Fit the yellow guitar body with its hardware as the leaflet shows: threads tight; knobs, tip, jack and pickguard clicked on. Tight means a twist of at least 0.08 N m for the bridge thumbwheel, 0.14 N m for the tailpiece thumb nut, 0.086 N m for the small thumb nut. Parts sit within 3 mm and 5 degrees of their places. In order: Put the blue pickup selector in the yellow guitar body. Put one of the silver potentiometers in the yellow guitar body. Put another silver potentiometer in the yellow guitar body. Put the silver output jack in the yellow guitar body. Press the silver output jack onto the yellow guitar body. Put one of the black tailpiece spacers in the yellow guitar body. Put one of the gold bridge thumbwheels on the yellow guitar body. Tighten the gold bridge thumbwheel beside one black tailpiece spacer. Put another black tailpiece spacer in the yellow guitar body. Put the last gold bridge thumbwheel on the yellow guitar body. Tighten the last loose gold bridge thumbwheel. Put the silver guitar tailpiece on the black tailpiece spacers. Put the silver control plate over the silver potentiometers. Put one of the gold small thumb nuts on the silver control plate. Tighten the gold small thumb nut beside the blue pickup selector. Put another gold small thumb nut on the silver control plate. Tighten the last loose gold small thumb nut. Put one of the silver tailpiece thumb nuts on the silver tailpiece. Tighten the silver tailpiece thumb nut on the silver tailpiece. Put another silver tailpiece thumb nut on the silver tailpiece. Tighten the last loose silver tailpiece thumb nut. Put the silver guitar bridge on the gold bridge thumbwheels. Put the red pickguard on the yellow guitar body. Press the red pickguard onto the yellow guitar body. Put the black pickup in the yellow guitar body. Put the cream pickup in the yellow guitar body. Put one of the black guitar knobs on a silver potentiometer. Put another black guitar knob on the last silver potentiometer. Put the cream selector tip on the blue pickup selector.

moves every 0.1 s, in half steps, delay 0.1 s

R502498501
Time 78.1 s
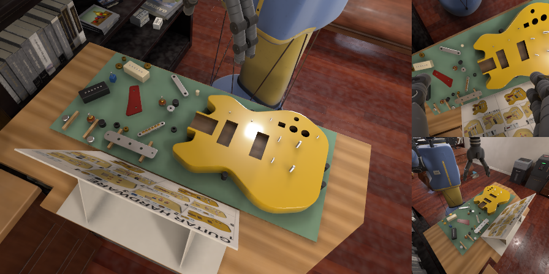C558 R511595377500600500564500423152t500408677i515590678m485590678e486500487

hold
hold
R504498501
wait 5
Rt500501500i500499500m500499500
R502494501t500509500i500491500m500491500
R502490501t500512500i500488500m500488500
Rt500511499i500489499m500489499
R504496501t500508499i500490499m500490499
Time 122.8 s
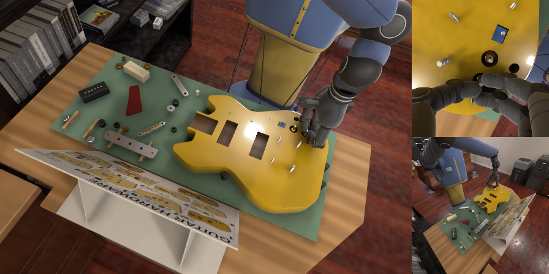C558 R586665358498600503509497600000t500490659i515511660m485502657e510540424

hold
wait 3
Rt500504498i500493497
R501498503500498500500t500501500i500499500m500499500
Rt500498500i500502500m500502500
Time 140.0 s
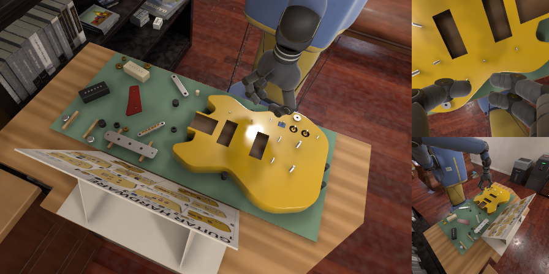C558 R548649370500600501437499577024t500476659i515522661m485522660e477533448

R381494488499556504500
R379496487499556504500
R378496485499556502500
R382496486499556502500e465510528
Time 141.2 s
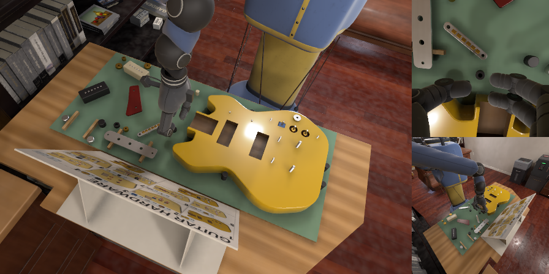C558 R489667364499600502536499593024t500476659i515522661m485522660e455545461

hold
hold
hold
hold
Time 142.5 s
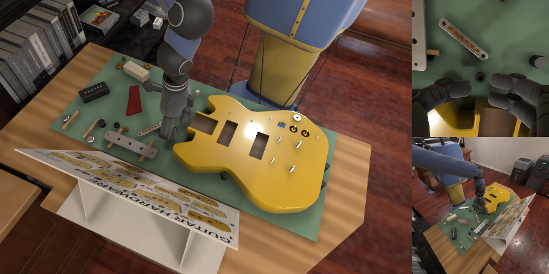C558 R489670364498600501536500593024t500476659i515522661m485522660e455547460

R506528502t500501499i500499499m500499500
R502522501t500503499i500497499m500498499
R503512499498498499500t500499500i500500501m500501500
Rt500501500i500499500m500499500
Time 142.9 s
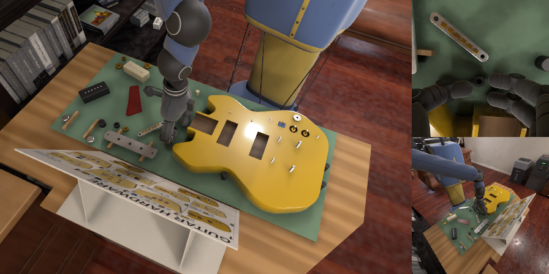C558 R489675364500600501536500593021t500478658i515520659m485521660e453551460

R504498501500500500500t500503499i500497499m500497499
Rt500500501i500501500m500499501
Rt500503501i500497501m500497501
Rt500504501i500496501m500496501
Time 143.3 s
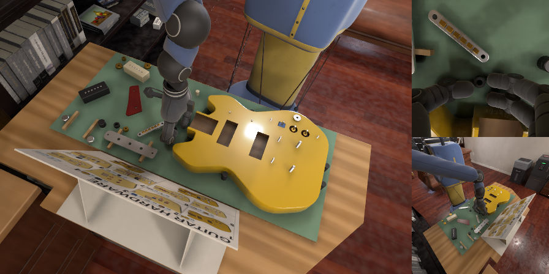C558 R490676364500600500536500593017t500479658i515519659m485520659e453551460

R502496501500498500500m500495500
Rt500504500i500495500m500495500
R503498499500500500500t500501500i500498500m500495500
R503498499t500499500i500499499m500495500
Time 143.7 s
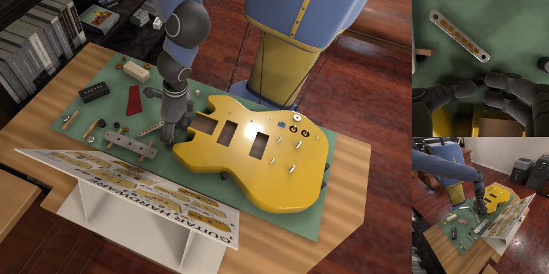C558 R490676364500600500535500594010t500483659i515516661m485515660e453551460

Rm500495500
Rm500495500
Rt500503498i500498499m500500499
Rt500505497i500496498m500500498
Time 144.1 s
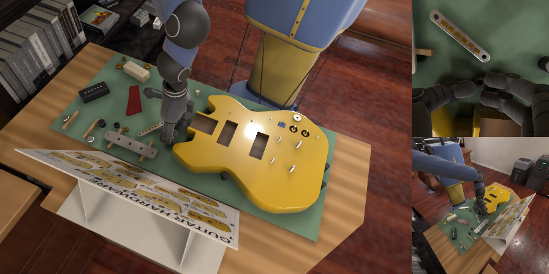C558 R490676364500600500535500594008t500482659i515515660m485509660e453551460

Rt500506497i500495498m500499498
R504494501
R504490501i500493497m500498499
R502486501t500505498
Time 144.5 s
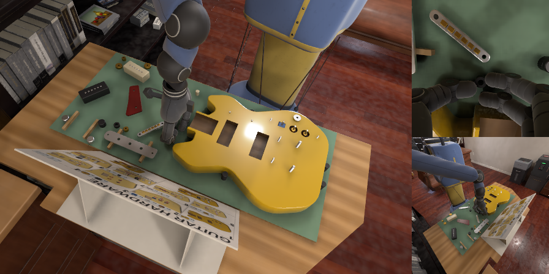C558 R490676364500600500535500594006t500483658i515516661m485508658e453551460

R502480501
R502474501
R502474501
R502482501
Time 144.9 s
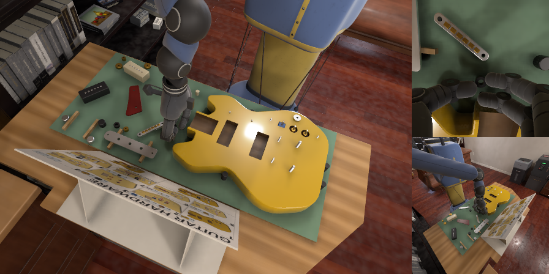C558 R490673364500600500535500594005t500484659i515516661m485507658e453549461

R502492501500502500500
hold
hold
R504472499i500492496m500499500e508484501
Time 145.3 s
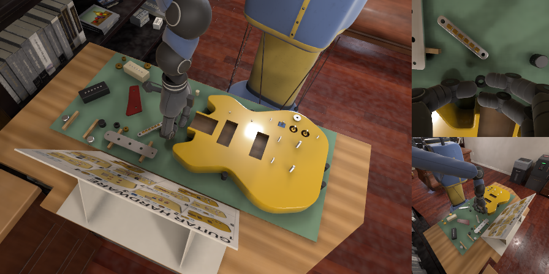C558 R489670364500600500536500593005t500484659i515516661m485507658e453548461

R509444499500502500500
R534418495499514502500
R559416489499526502500
R592438479500534500500
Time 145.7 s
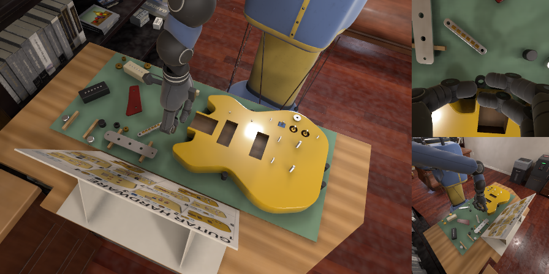C558 R492661363500600500540500592005t500484659i515516661m485506658e456543463

R613468474502534501500e560478449
R624490472502536501500e576472442
R626494472500536500500e569486442
R623498475500534500500e557510441
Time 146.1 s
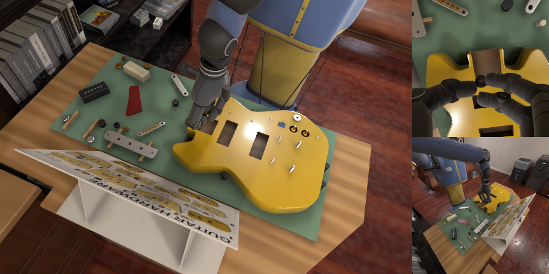C558 R513652358499600500561500579005t500484659i515516661m485506658e468536454

R621498475501534498500e555518439
R624498474501536498500e562518439
R626498474498534499500e581494446
R628498473498534499500e588492448
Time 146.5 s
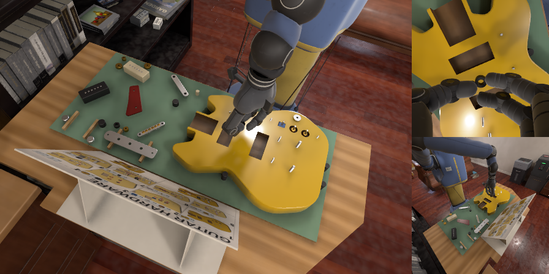C558 R539652353500600501580500560005t500484659i515516661m485506658e481538441

R626496474498534499500i500491495e582506446
R617502475500534500500e572524447
R605506478500530500500e566526451
R580512484498522499500e549526462
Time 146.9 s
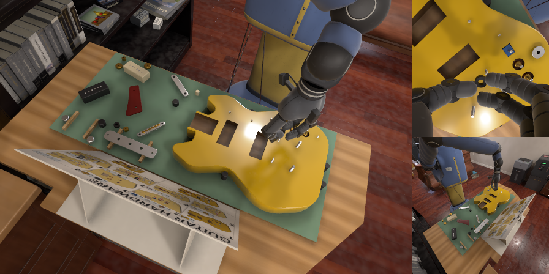C558 R564652347499600501592501539005t500484659i515516661m485506658e499538431

R550514490498514499500
R522510497498508499500
hold
hold
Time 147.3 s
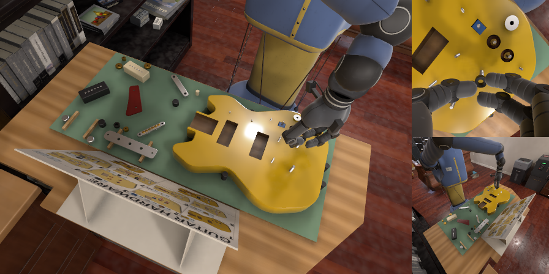C558 R576655345499600500596501527005t500483659i515516661m485506658e507541425

hold
hold
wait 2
R499498502
hold
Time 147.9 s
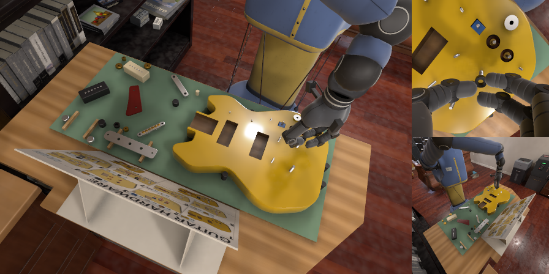C558 R576655345499600500596501527005t500483659i515516661m485506658e507542425

hold
hold
R504500501
R506506502
R506508502
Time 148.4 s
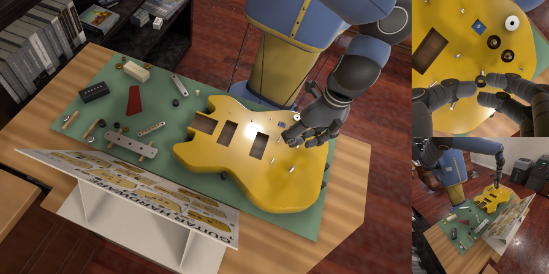C558 R576655345499600500596501527005t500483659i515516661m485506658e506542425

hold
R502500501
R501500503
R501502503
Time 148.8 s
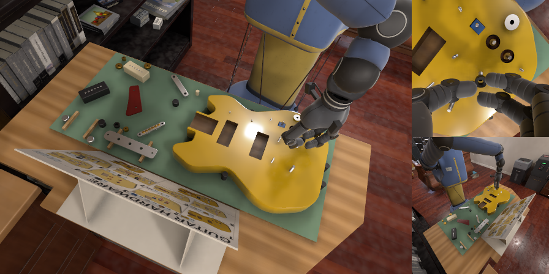C558 R576657345499600500596501527005t500483659i515516661m485506658e506542425

R502502501
R502504501
R502506501
R502508501
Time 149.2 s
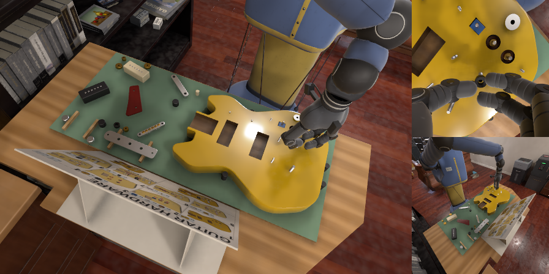C558 R576658345499600500596501527005t500483659i515516661m485506658e506543424

R502508501
R502508501
R501508503
R501508503
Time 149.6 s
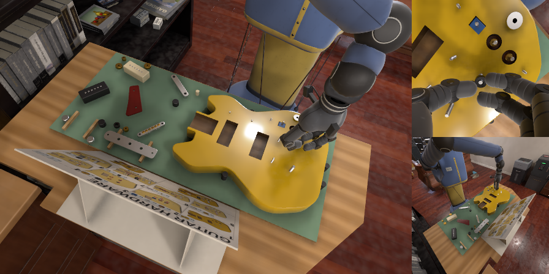C558 R576660345499600500596501527005t500483659i515516661m485506658e506544424

R502508501
R502508501
R504508501
R501508503
